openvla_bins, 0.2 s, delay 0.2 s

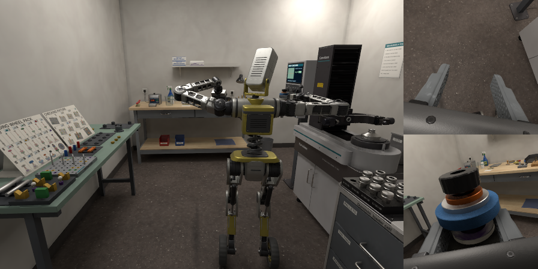R 658 -311 1770, -62 -21 76, 79 -17 59, 51. L 157 -250 1744, 25 64 73, 91 11 -41, 58. Base. Camera 501, 0 -96 -27

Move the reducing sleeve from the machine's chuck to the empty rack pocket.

128 128 128 128 128 128 95 128 128 128 128 128 128 134 128 128 125
